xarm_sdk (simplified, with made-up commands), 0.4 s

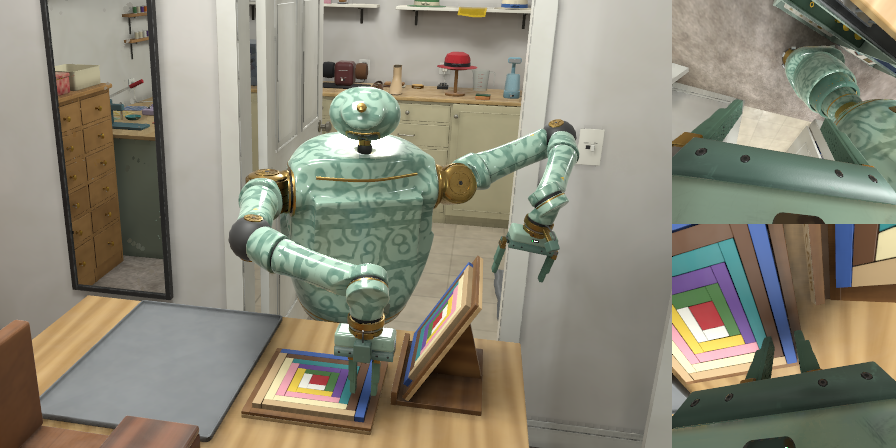R 607 -127 55, 0 0 -100, 40 92 0, 29. L 259 361 111, -22 -15 -96, -21 -96 19, 110. Base. Camera 1760 -455 806, -92 21 -33, 22 98 2
right.set_servo_cartesian([607.4, -126.7, 54.7, 180.0, -0.2, 156.2])
right.set_gripper_position(228)
left.set_servo_cartesian([259.4, 361.2, 110.8, 168.6, 10.6, -14.6])
left.set_gripper_position(850)
base.move(0.0, 0.0, 0.0)

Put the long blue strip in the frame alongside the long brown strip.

right.set_servo_cartesian([568.5, -168.4, 119.9, 179.9, -0.3, 156.3])
left.set_servo_cartesian([259.2, 361.2, 110.9, 168.6, 10.6, -14.6])
base.move(0.1, -0.2, 0.0)
